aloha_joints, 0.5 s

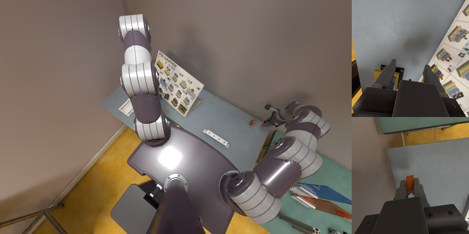R joints 13 74 17 44 0 45 74, 579 -304 101, 1 0 -100, -100 -6 -1, 19. L joints 44 35 32 114 -5 -2 50, 264 386 149, 1 0 -100, 100 0 1, 66. Torso joints 912. Base. Camera -10 34 913, 31 22 -92, 57 -82 0
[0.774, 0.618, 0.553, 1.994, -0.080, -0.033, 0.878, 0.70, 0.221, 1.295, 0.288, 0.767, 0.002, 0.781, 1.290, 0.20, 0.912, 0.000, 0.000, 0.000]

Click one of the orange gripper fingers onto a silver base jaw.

[0.774, 0.619, 0.552, 1.995, -0.082, -0.034, 0.880, 0.70, 0.221, 1.280, 0.287, 0.777, 0.001, 0.796, 1.290, 0.00, 0.912, 0.000, 0.001, 0.000]
